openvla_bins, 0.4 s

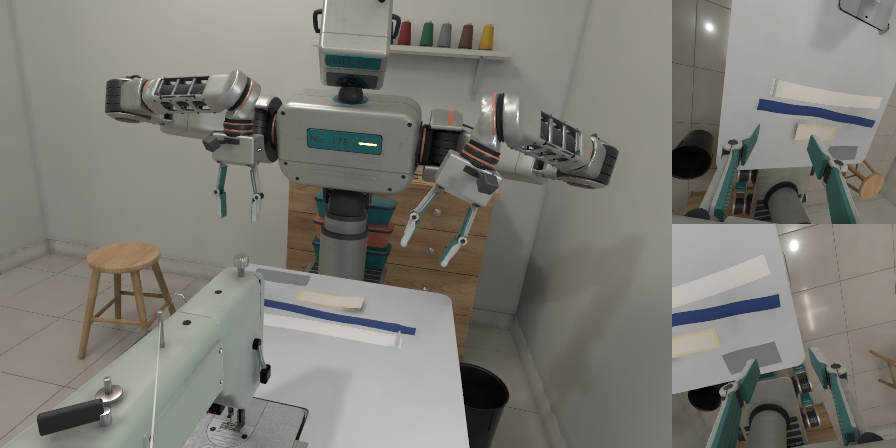R -225 -28 958, -7 94 32, -97 -14 20, 71. L 173 43 788, -40 84 36, -89 -45 5, 70. Camera 1226, 7 -94 -32

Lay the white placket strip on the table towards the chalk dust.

done
